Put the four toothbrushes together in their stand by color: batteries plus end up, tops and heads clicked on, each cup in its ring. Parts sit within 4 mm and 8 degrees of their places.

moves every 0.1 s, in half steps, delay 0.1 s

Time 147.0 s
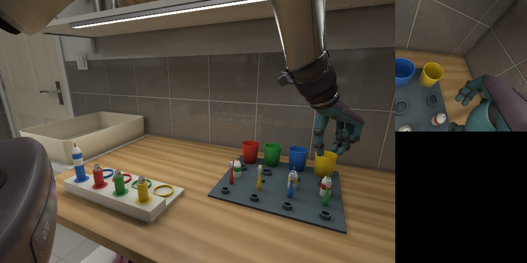C517 R577557379499600499595501530037t515521624i524573625m506573626r490540566l479539560e511456307

hold
R498508499
hold
hold
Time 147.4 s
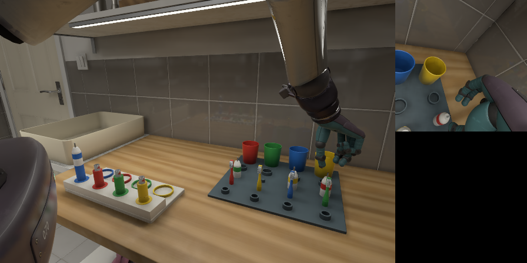C517 R577561379500600499595500530037t515521624i524573625m506573626r490540566l479539560e511458308

hold
R498510499e499504508
R498524499e501512513
R498544499502500501500
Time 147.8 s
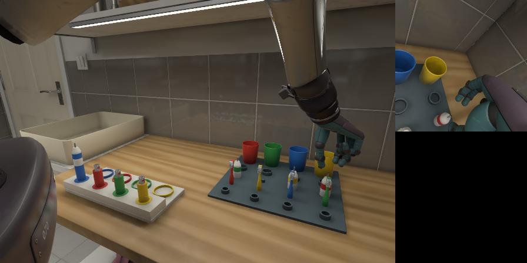C517 R577562379500600499595500530037t515521624i524573625m506573626r490540566l479539560e511459309

R499560497
R499568497
R499566497
R498556499
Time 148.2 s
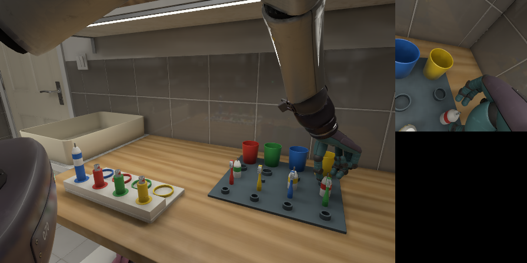C517 R577574380499600500595501530037t515521624i524573625m506573626r490540566l479539560e513464312

R498542499
R499526497501500498500
hold
hold
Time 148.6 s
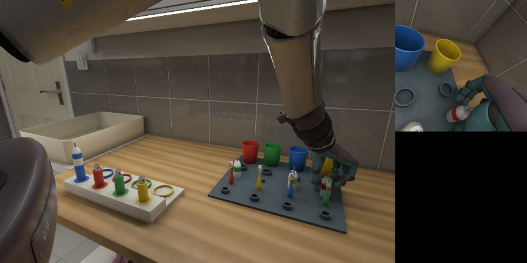C517 R577578379500600500595500530037t515521624i524573625m506573626r490540566l479539560e514467314

hold
hold
Rt500507500i497493500m498493500
Rt501509500i497488500m498488499
hold
